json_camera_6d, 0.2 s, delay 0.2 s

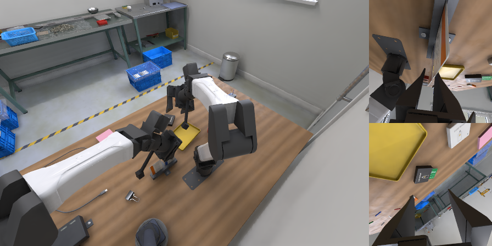R -46 -53 727, -51 18 84, -86 -3 -51, 75. L -62 134 638, 46 26 85, -62 -59 52, 23. Camera 1442, 0 -65 -76
{"right": {"position": [-0.046, -0.053, 0.727], "rotation": [0.064, 0.984, -0.167, -0.858, -0.031, -0.513], "gripper": 0.075}, "left": {"position": [-0.062, 0.134, 0.638], "rotation": [-0.633, 0.767, 0.105, -0.624, -0.586, 0.517], "gripper": 0.023}}

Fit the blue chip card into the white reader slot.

{"right": {"position": [-0.046, -0.053, 0.727], "rotation": [0.062, 0.984, -0.169, -0.858, -0.034, -0.512], "gripper": 0.075}, "left": {"position": [-0.064, 0.136, 0.634], "rotation": [-0.624, 0.779, 0.063, -0.643, -0.558, 0.524], "gripper": 0.023}}
